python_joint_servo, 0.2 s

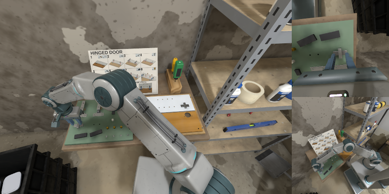R joints -56 56 23 71 -23 58 69, 293 595 35, 1 0 -100, -23 97 0, 32. Torso joints 544. Base. Camera -1 162 687, 63 10 -77, 16 -99 0
arm.servo_j([-0.979, 0.974, 0.405, 1.237, -0.404, 1.009, 1.208])
arm.gripper.move(0.032)
torso.move(0.544)
base.move(0.000, 0.000, 0.000)

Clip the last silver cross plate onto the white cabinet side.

arm.servo_j([-0.978, 0.991, 0.401, 1.241, -0.406, 0.989, 1.207])
